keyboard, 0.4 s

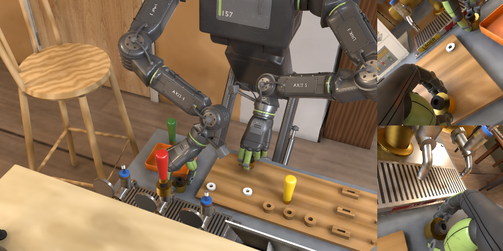R -43 963 882, -1 100 0, -94 -1 -33, 30, tips 16 24 124, 23 69 125, 7 69 125, -10 43 56, -22 42 51. L 154 951 958, 0 100 1, 41 -1 91, 30, tips 15 -24 124, 24 -68 125, 7 -69 125, -10 -43 56, -22 -42 50. Base. Camera 985, -1 65 76, 100 2 0

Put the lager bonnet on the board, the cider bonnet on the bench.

R> r3 z17 thumb -1 -26 4 index 1 19 2 middle 1 17 2 ring 0 0 2 L> r4 z18 thumb -2 27 4 index 1 -19 3 middle 1 -18 3 ring 0 1 2
